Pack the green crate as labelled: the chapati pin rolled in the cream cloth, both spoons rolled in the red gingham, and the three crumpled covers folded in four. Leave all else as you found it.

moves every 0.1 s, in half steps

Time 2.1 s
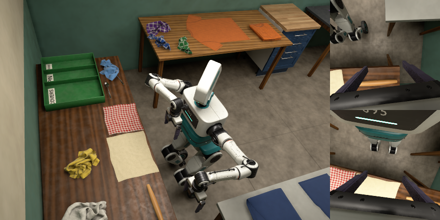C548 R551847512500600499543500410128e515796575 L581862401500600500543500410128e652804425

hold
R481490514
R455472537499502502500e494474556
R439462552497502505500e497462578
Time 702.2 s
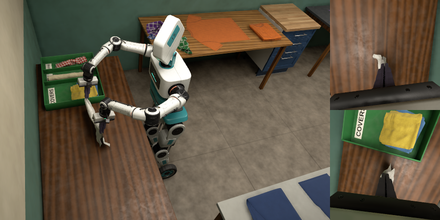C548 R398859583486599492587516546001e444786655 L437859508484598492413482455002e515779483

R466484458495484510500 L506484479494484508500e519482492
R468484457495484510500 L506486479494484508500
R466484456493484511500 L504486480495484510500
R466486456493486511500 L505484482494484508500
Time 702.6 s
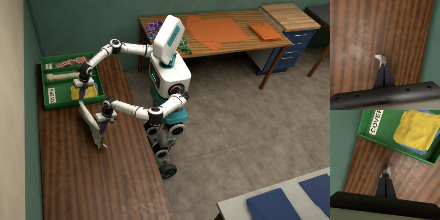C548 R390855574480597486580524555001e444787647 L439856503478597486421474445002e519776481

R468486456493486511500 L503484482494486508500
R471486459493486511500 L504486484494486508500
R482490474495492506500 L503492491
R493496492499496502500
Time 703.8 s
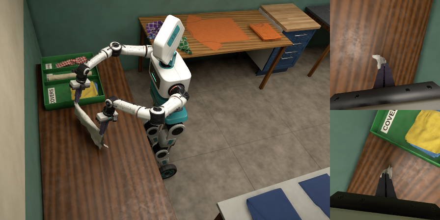C548 R386853567476595481574531560001e445789641 L439853501476595481426469440002e521774480

hold
hold
hold
hold
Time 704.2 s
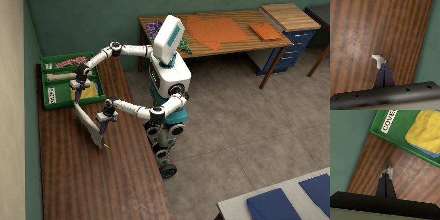C548 R386853567476595481574531560001e445789641 L439853501476595481426469440002e521774481

hold
hold
R489510491495500506500 L489510491494498508500
R480522481489500512500 L478520484490498514500
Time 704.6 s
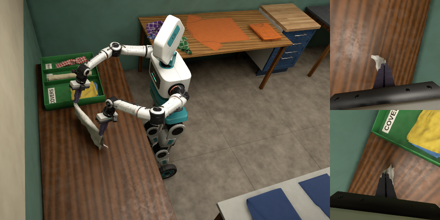C548 R384855565473594478573534560001e445789641 L438855499473594478428465440002e521775480

R477528480488500514500 L475526480488500514500
R478524482490500514500 L476524482490500514500
R489524493494500508500e499506509 L489524493494500508500e496504501
R502524501 L503524503
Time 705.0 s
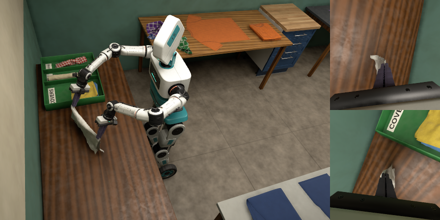C548 R381860563466590473570543557001e444792643 L434860497466590472431456443002e520777481

R508522506 L509522508
R511524509 L511524507
R514520512 L514522510
R517518516 L519518515
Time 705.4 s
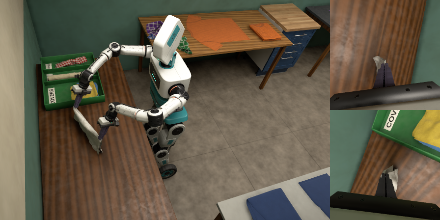C548 R384865565466590473570543557001e444794647 L437865499466590473431456443002e520778480

R520516517 L522516516
R520516517 L519516515
R521516514 L519516515
R522518516 L522516516
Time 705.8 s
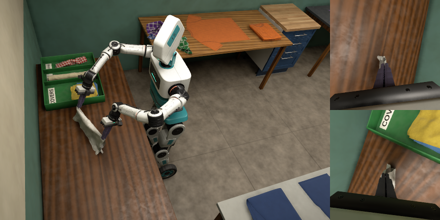C548 R388869568466590472570544557001e443794653 L441869503466590473431456443002e520779480

R525520522501500498500 L527520521501500498500
R531524526503500497500 L531524526e498502501
R533526527503500497500 L533526527503500497500e498504501
R533526527503500497500e502498527 L532524528503500497500e496506501
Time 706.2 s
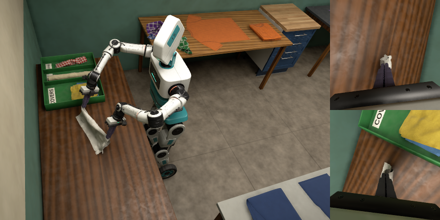C548 R395874574468591474571541558001e443795659 L448874508467591474430458442002e520780479

R533526527503500495500e501498525 L533526526503500495500e494508502
R532524528503500495500e501500525 L533526527503500495500e494506502
R532526528 L533526527503500497500
R533526527503500497500 L533526527503500497500
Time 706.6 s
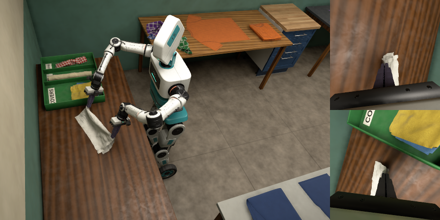C548 R402880580470592476572538558001e443795664 L456880514470592476429461442002e519782480

R533528527 L533526527
R531528526500500500500 L531528526500500500500
R530528524 L530528524499500502500
R530526524498500501500 L531528526499500502500
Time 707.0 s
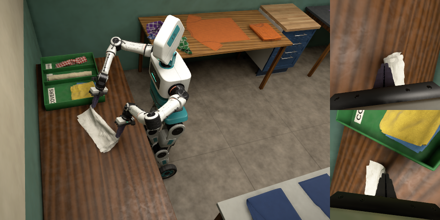C548 R409886586470592476572538558001e444797670 L463886520469592476429461442002e517786480

R531528526499500502500 L531528526
R533528526 L531528526498500501500
R533528526498498501500 L530528524
R528526525e508508525 L530526524499500502500e492542502
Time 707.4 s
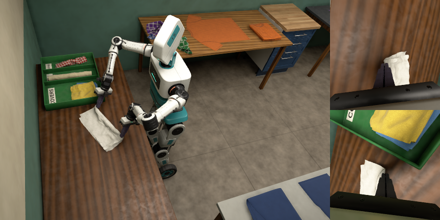C548 R416892592469592475571540558001e446800676 L470892526469592475429460442002e513791482

R525522522e505502517 L525520522e496542501
R522514516501500502500 L522514516e493520504
R520514517 L520512517e490510507
R520514517 L520514517e488516510
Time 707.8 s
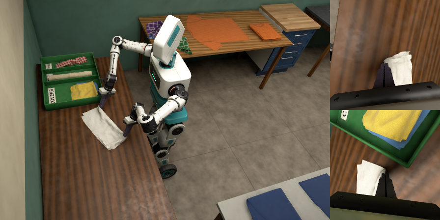C548 R421896596469591475571540558001e447801680 L475896530468591475429459442002e512797483

R520512517 L519514515
R520512517 L519512515
R520512517 L520512517
R519512515 L520512517
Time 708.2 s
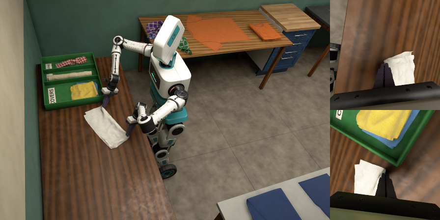C548 R426899600469592475571540558001e448803683 L479899534468591475429459442002e510801485

R511506509 L511506509
hold
L500500500
hold
hold
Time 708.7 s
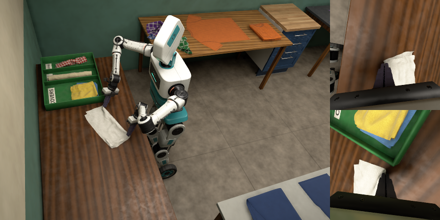C548 R427899600469592475571540558001e448803684 L480899534468591475429459442002e509802486

R500500500508500491511 L502500499506500492510
R501500502514500483517 L502500501514500483516
R502500499512500484500 L501500502512500486500
R504500501507500489508 L501500504508500491512
